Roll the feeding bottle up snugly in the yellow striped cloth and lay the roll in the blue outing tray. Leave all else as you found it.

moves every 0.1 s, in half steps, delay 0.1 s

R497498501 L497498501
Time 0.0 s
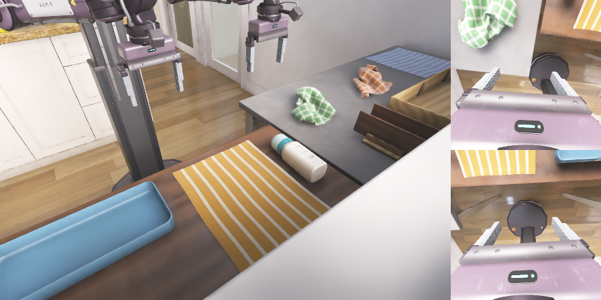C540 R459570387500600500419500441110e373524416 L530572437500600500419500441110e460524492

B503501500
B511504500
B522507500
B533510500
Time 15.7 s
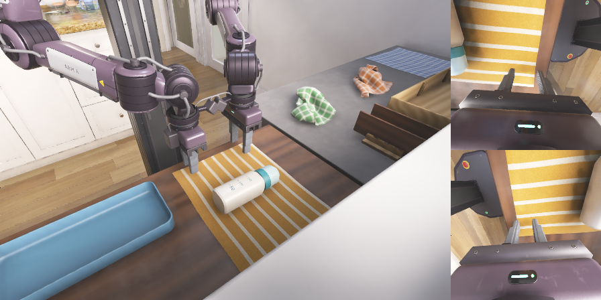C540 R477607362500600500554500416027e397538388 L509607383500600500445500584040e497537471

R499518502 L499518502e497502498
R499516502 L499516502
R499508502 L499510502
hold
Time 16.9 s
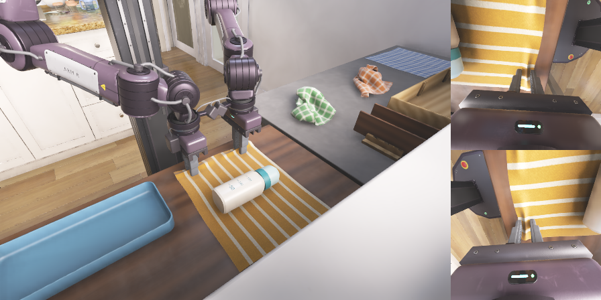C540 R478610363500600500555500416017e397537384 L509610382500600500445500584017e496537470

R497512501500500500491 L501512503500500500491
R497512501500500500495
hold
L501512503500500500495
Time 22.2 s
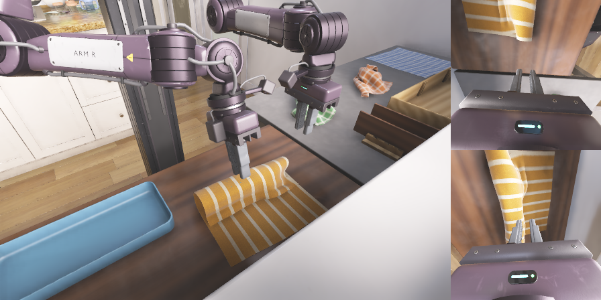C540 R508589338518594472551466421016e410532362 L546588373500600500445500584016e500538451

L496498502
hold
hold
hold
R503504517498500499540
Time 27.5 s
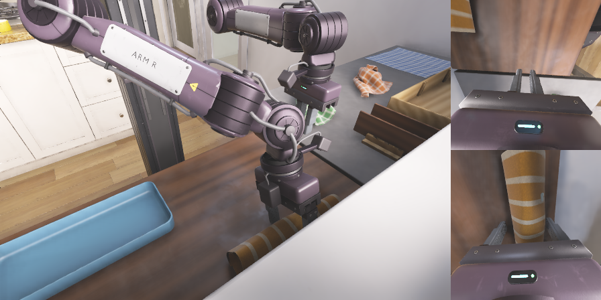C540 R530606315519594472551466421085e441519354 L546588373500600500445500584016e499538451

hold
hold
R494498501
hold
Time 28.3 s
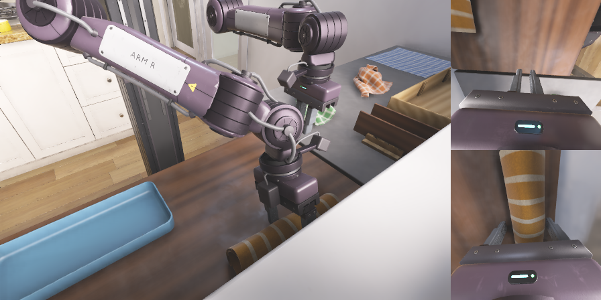C540 R530606315519594472551466421085e440519354 L546587374500600500445500584016e499538451

R496498502500500500460
R497498501500500500460
R497498501500500500460
R497498501500500500460
R496500502500500500490
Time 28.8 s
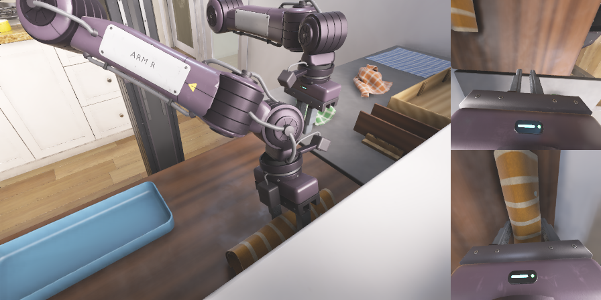C540 R530605315519594472551466421061e441519354 L546587374500600500445500584016e499538451

R496494502500500500490
R494486501500500500490
R488470499
R476448500
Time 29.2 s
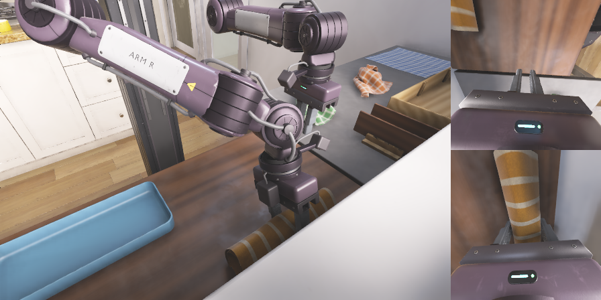C540 R530605315518594472551466421057e439519354 L546588374500600500445500584016e499538451

R455438498
R433438495
R415452492
R402472490
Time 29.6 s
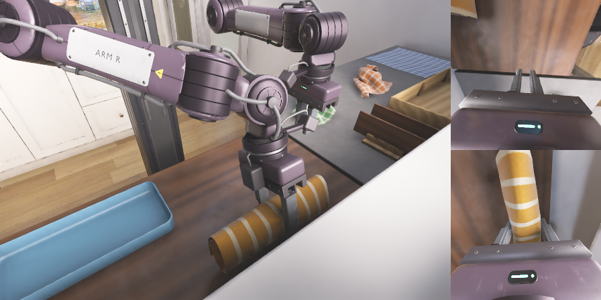C540 R521593315519594471551465421057e426524352 L546587374500600500445500584016e499538451

R396488491500498500500
R392494491
R392498491
R392500491
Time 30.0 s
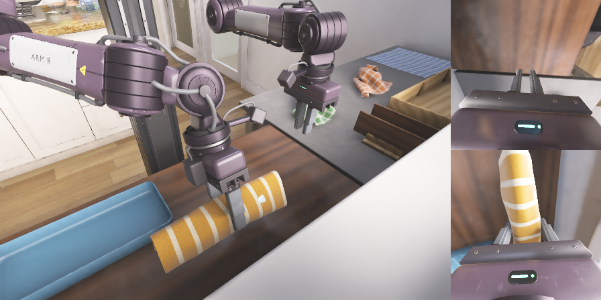C540 R501589313520594471552465422057e406528354 L546587373500600500445500584016e499538451

R392500491
R392498494e414482504
R392498494e414474504
R391500492501498503500
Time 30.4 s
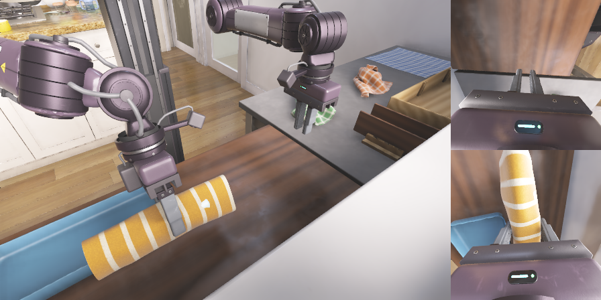C540 R478589311520594472552466422057e385526357 L546587373500600500445500584016e499538451

R394500492
R395502493
R395510493
R400522494
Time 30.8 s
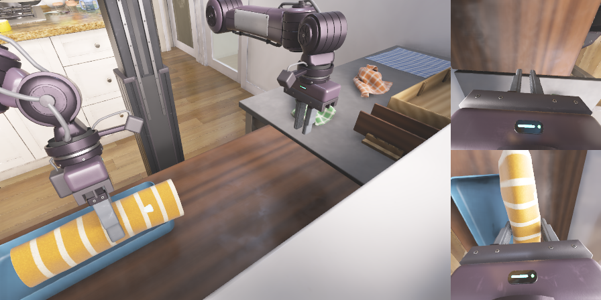C540 R451590309519594472553466422057e366517359 L546587373500600500445500584016e500538451

R426522495498500499500
R467510499
R493498503499500502500
R502496504
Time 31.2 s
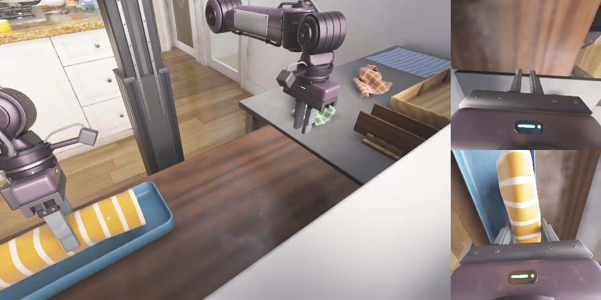C540 R435594307520594472552466422057e355508360 L545587373500600500445500584016e500538451

hold
hold
hold
hold
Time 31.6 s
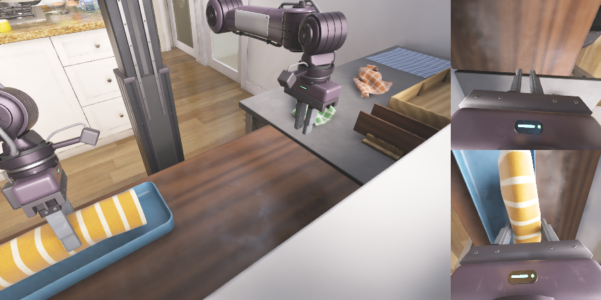C540 R436594307519594472553466422057e355508360 L546587373500600500445500584016e500538451

hold
R497514508
R493532514
R490536518
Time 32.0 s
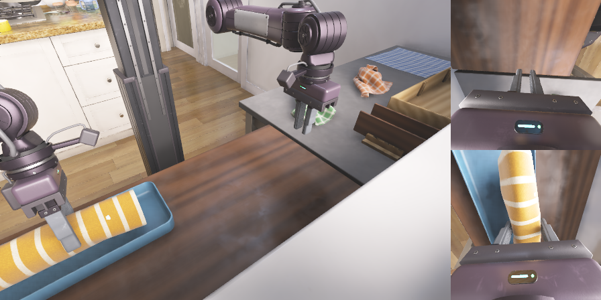C540 R435595308519594472553466422057e355508360 L546587373500600501445500584016e500538451

R491530516
R493524514
R493518514
R496508509
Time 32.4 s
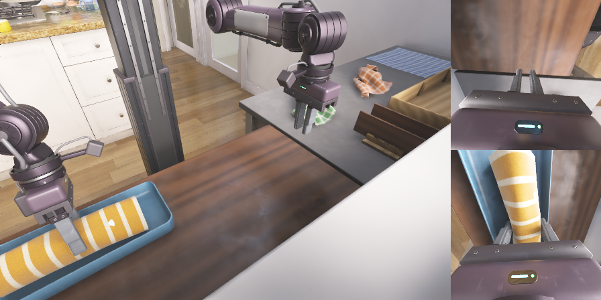C540 R433603310519594472553466422057e354509362 L546587373500600500445500584016e500538451

hold
hold
R499498502
hold
R501500503500500500519
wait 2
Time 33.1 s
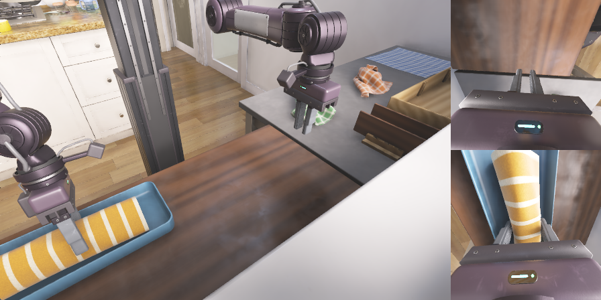C540 R433604311519594472553466422057e354509363 L546587373500600500445500584016e500538451

hold
hold
hold
R499496502
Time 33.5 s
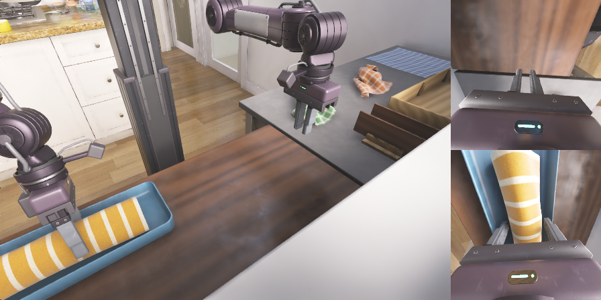C540 R433605311519594472553466422076e354509363 L546587373500600501445500584016e500538451

R499492504
R498486506
R496474509
R494460513
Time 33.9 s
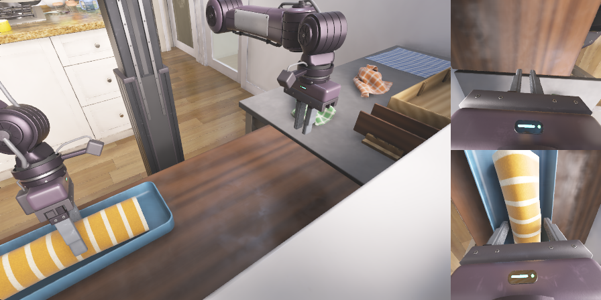C540 R432603312519594472553466422076e354508363 L546587373500600500445500584016e500538451

R491446513
R492434512
R496422509
R498422506
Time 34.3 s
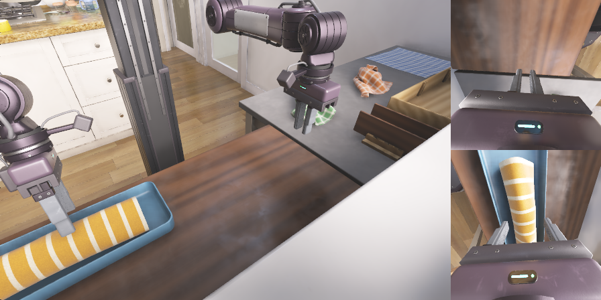C540 R431590314519594472553466422076e349501361 L546587373500600500445500584016e500538451

R499452504
R499484504
hold
hold
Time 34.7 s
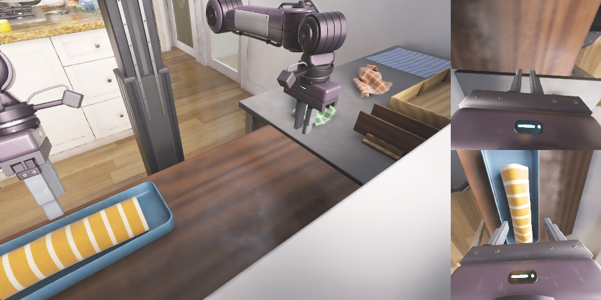C540 R430581315519594472553466422076e347495359 L546587373500600500445500584016e500538450

hold
hold
R502498501
R503498502
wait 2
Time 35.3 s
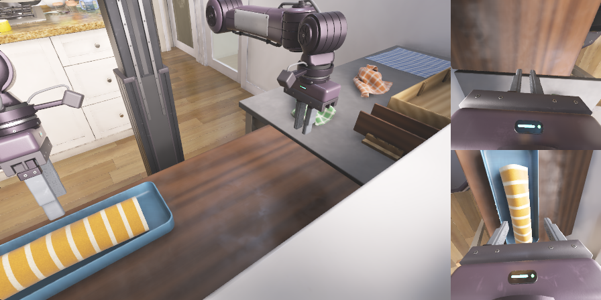C540 R431581314519594472553466422076e347496359 L546587373500600500445500584016e500538451

hold
hold
hold
hold
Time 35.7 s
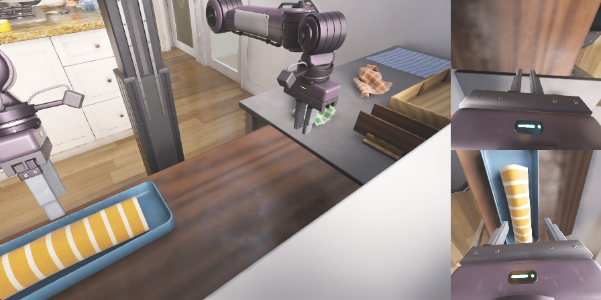C540 R431581314519594472553466422076e347496359 L546587373500600500445500584016e500538451

hold
hold
hold
hold
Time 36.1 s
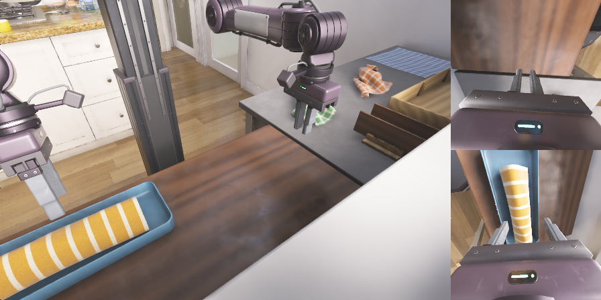C540 R431581314519594472553466422076e347496359 L546587373500600500445500584016e500538451

done
